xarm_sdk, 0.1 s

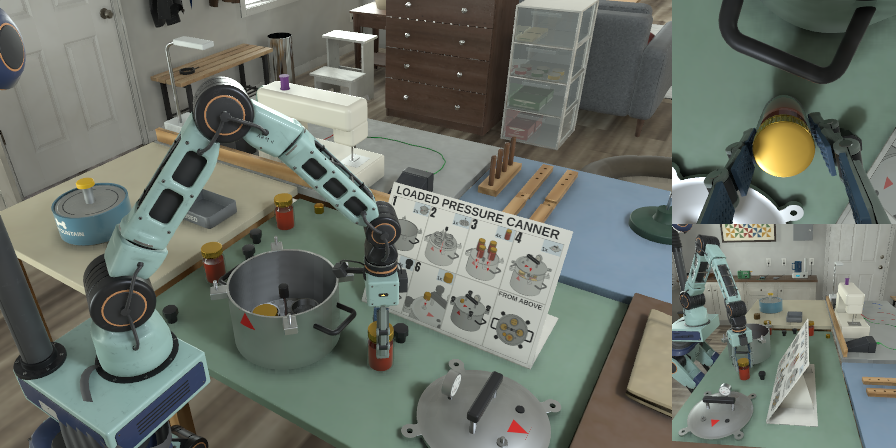R 388 -310 836, 0 0 -100, 81 59 0, 57. Base. Camera -410 -775 1692, 69 49 -53, 56 -83 -4
arm.set_servo_cartesian([387.6, -309.7, 835.6, 179.9, 0.2, 126.1])
arm.set_gripper_position(350)
base.move(0.0, 0.0, 0.0)

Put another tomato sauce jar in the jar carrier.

arm.set_servo_cartesian([387.5, -309.7, 840.6, 179.9, 0.3, 126.0])
arm.set_gripper_position(278)
base.move(-0.1, 0.0, 0.0)
